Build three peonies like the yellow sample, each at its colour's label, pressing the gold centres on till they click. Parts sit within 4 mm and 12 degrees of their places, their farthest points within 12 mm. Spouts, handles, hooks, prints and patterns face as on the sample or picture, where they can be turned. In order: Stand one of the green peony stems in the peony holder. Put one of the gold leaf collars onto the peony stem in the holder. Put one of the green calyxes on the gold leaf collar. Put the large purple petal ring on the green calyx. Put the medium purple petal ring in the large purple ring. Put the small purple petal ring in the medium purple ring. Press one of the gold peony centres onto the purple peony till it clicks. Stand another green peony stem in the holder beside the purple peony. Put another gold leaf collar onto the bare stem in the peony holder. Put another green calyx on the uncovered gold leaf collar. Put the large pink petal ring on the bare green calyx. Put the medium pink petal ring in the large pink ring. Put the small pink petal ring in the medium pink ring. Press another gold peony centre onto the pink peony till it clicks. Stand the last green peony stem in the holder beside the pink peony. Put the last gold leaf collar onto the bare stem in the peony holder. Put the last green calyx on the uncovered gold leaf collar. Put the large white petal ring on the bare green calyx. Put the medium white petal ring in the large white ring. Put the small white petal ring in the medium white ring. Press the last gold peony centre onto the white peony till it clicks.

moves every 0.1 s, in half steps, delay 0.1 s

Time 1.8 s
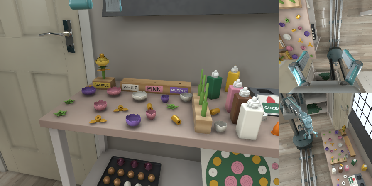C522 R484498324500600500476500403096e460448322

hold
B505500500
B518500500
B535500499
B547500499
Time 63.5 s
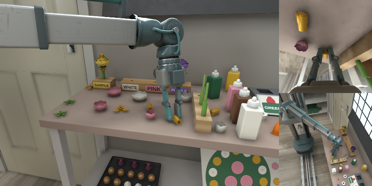C522 R523565366509596475594500533018e495508371

hold
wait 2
R500482503504500502500
R498464507508502503500
R493442522526506509500
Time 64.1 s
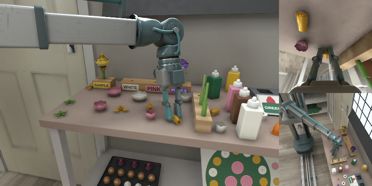C522 R523564367508597476594500533017e495506370

R486430539544510514500
R485428553561514518500
R486428563571516520500
R492432573577518521500
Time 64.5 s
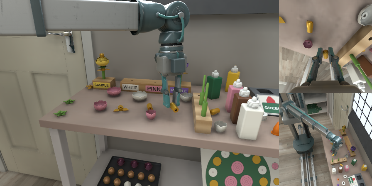C522 R521554372501600498596500528017e498495363

R499432578580518518500
R510432584581518517500
R520432586583518515500
R532430591583518512500
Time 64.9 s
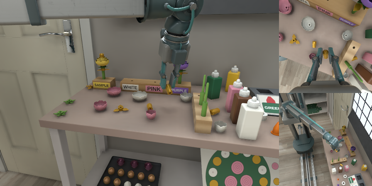C522 R521543385493592539598500518017e502491354

R542430593584518511500
R553430597584518508500
R562432600583518507500
R566438596579518505500
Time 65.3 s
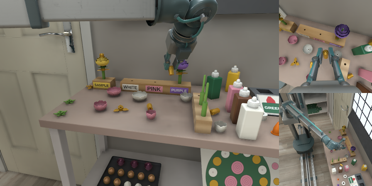C522 R527532399494565575600500509017e508496350

R565448589572516503500
R555470572558514502500
R542494554543510500500
R525508531
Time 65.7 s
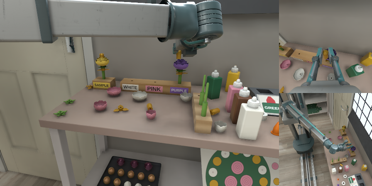C522 R537525413499534594600500501017e514505353

R512512516513504499500
hold
hold
hold
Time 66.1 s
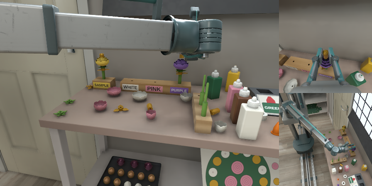C522 R539526416502526597600500498017e514509354

hold
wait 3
R500508500
R500516500
R500524500
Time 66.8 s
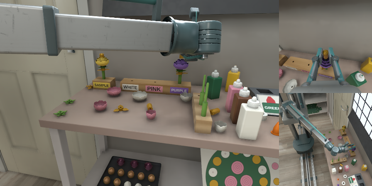C522 R539527416502526597600500498017e514510354

R500526500
R500522500
R500516500
hold
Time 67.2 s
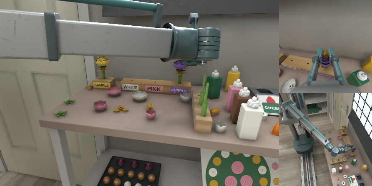C522 R539531416502526597600500498017e514513354

hold
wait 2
R501504502
R503508500
R503514500
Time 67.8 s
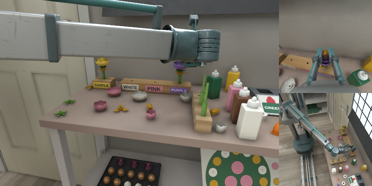C522 R539531416502526597600500498017e514514354

R503516500
R503520500
R504522502
hold
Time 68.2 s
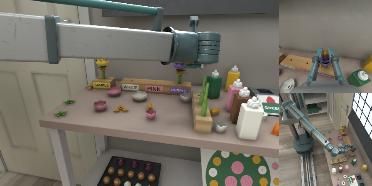C522 R539532416502524597600500498017e515516354

R503518503
R501512502
R501506502
R500500500
R500494500
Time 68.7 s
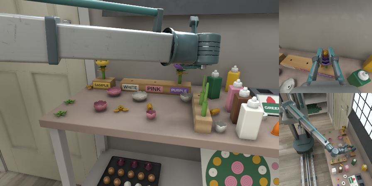C522 R539532416502525597600500498017e515515354

R500492500
R500490500
hold
hold
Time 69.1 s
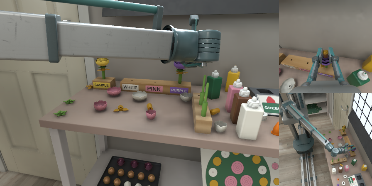C522 R539531416502526597600500498017e514513354

R500498500
hold
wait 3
R500504500
R500508500
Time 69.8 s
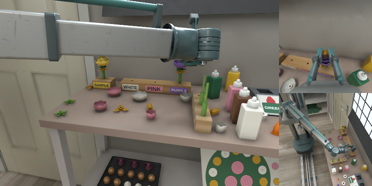C522 R539531416502526597600500498017e514513354

R500508500
R500506500
R500504500
hold
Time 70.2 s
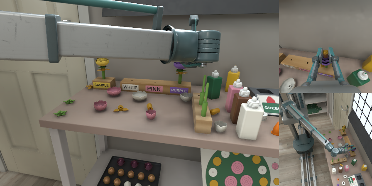C522 R539532416502526597600500498017e514514354

hold
hold
R500500500500500500510
hold
hold
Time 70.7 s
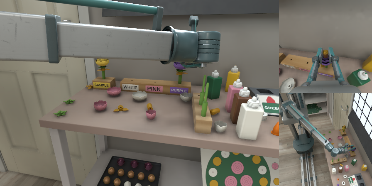C522 R539532416502526597600500498021e514514354

hold
R500498497
R500492482
R498484462
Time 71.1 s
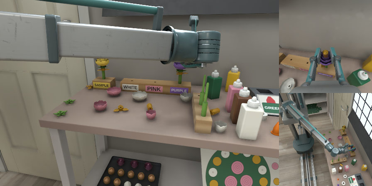C522 R539532415502526597600500498027e514514353

R489474427497506500500
R478468397493514501500
R466470373483526502500
R460474367471532504494
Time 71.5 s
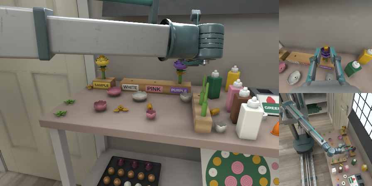C522 R537527402507529595600500492027e508509342

R473482375456534507500
R492486390441528512500
R513492409428522515500
R528492425422516518500
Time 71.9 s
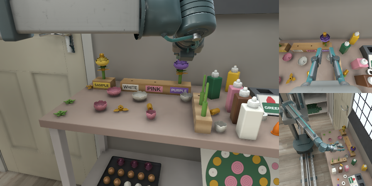C522 R534525383519554582597500477021e498494333

R538492437419510520500
R543494449419508523500
R547502456422506523500
R546512462426504522500
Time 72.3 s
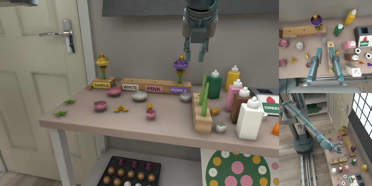C522 R539524374515585551596500472021e507478340

R536526471441502517500
R525538480458500513500
R515536490
R507526496
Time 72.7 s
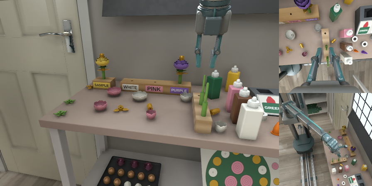C522 R544528370508596528596500471021e515475348

R503514500
hold
hold
hold
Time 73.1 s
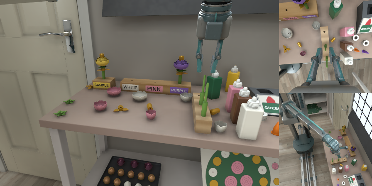C522 R545531370507597525596500471021e516478350

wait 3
R500514500
R500530500
R500556500
R500574500
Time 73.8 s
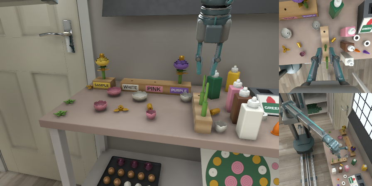C522 R545534370507597525596500471021e516481350

R500586500
R500588500
R500576500
R500560500
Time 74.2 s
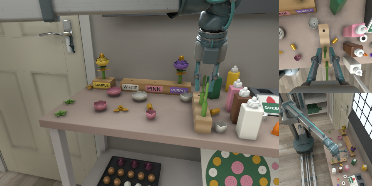C522 R545548370507597525596500471021e516493350

R500538500
R498524501
hold
R500504500
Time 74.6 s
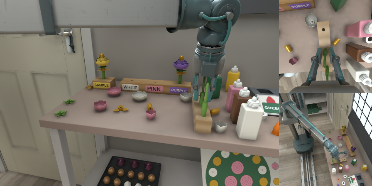C522 R545552370507597525596500471021e516497350

hold
hold
R500500500500502500486
hold
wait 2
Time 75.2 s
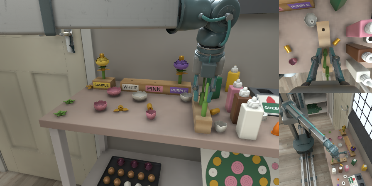C522 R545553370508597525595500470019e516497350

hold
hold
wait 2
R500482500
R500460500
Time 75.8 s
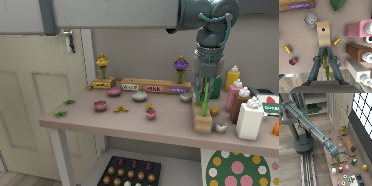C522 R545553370508597525595500470012e516497350

R500422500
R497398505
R481410533
R465438566
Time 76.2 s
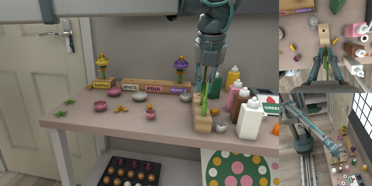C522 R545541371508597525595500470012e516485351

R447476597
R437500616
R431514624
R429520629
